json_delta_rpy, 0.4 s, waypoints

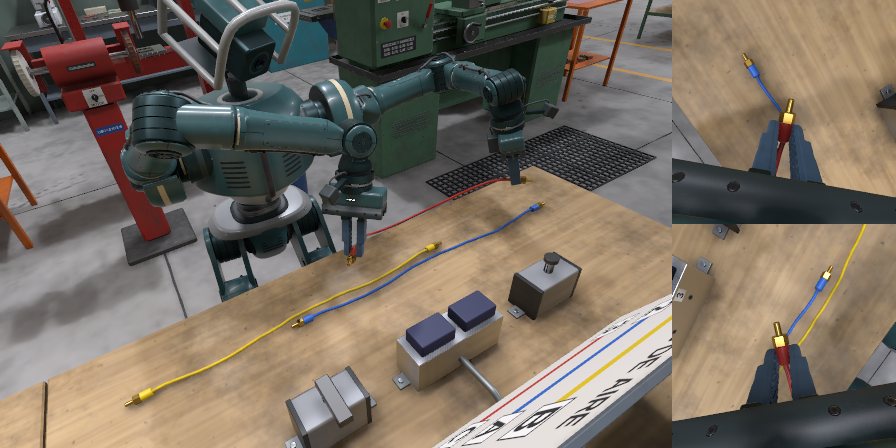R 393 87 131, 19 -17 -97, -66 -75 0, 13. L 353 513 132, 16 20 -97, 79 -62 0, 13. Base. Camera 938 -144 632, -75 28 -59, 41 91 -9

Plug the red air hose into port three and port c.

{"right": {"position": {"x": 45.9, "y": 20.0, "z": -14.7}, "rotation": {"roll": 0.0, "pitch": 0.0, "yaw": 25.0}, "grip": 0.00}, "left": {"position": {"x": 57.3, "y": -84.4, "z": -14.4}, "rotation": {"roll": -0.2, "pitch": -0.1, "yaw": -25.2}, "grip": 0.00}, "base": {"forward": -0.2, "left": -0.1, "turn_left": 0.0}}
